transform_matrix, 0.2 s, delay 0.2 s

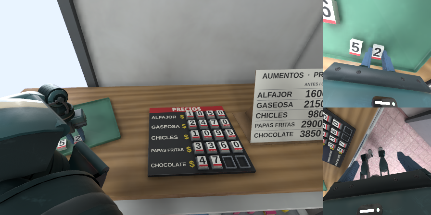R 396 -129 273, 0 0 -100, 0 -100 0, 110. L 181 554 24, 1 1 -100, 90 -43 1, 27. Base. Head 40 40. Camera 94 55 508, 59 49 -64, 64 -77 0
right matrix: 1.000 -0.002 0.000 0.396 -0.002 -1.000 0.001 -0.129 0.000 -0.001 -1.000 0.273; gripper: 0.110
left matrix: 0.431 0.902 0.014 0.181 0.902 -0.431 0.008 0.554 0.013 0.010 -1.000 0.024; gripper: 0.027
base: 0.000 0.000 0.000
head: 0.699 0.700

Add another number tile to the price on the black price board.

left matrix: 0.431 0.902 0.015 0.182 0.902 -0.431 0.008 0.553 0.013 0.010 -1.000 0.048; gripper: 0.000
